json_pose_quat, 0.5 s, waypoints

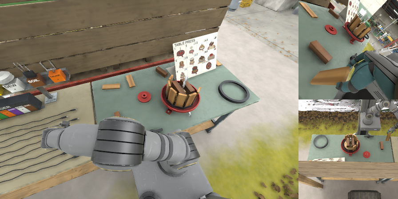R 270 287 161, 7 1 -100, 13 -99 0, 29, tips 13 11 104, 13 67 105, 5 37 55. Base. Camera 7 135 747, 54 -20 -82, -34 -94 0
{"arm": {"position": [0.270, 0.287, 0.161], "rotation": [0.001, -0.997, -0.067, -0.033], "gripper": 0.029, "thumb": [0.013, 0.011, 0.104], "index": [0.013, 0.067, 0.105], "middle": [0.005, 0.037, 0.055]}, "base": [0.000, 0.000, 0.000]}

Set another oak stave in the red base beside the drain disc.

{"arm": {"position": [0.294, 0.269, 0.177], "rotation": [0.003, -0.998, -0.063, -0.026], "gripper": 0.013, "thumb": [0.013, 0.022, 0.103], "index": [0.014, 0.055, 0.104], "middle": [0.005, 0.037, 0.054]}}
